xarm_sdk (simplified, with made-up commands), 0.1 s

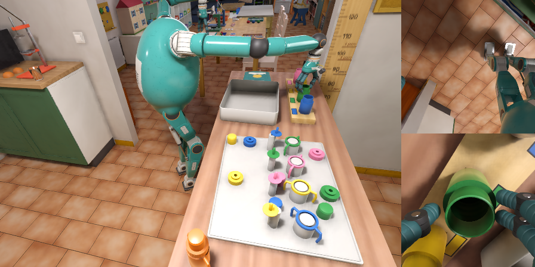R 585 -471 932, -1 1 -100, -100 -7 1, 55, tips 0 -37 145, 12 35 146, -12 35 146. L 329 330 1099, 0 -1 -100, 0 -100 1, 126, tips 0 75 145, 12 -74 147, -12 -74 147. Base. Camera -280 -1280 1475, 24 76 -61, 93 -35 -6
right.set_servo_cartesian([585.2, -471.2, 931.9, 179.3, 0.5, -86.2])
right.set_gripper_position(372)
right.move_thumb(0.0, -37.0, 144.7)
right.move_index(11.5, 35.4, 146.3)
right.move_middle(-11.5, 35.4, 146.2)
left.set_servo_cartesian([328.9, 330.5, 1098.6, 179.7, 0.0, 0.0])
left.set_gripper_position(850)
left.move_thumb(0.0, 75.1, 145.4)
left.move_index(11.5, -74.0, 146.6)
left.move_middle(-11.5, -74.0, 146.6)
base.move(0.0, 0.0, 0.0)

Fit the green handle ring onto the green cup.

right.set_servo_cartesian([585.2, -471.1, 935.6, 179.3, 0.5, -86.2])
right.set_gripper_position(393)
right.move_thumb(0.0, -41.4, 144.7)
right.move_index(11.5, 40.2, 146.3)
right.move_middle(-11.5, 40.1, 146.2)
left.set_servo_cartesian([329.1, 330.5, 1098.2, 179.7, 0.0, 0.0])
base.move(-0.2, -0.2, 0.0)
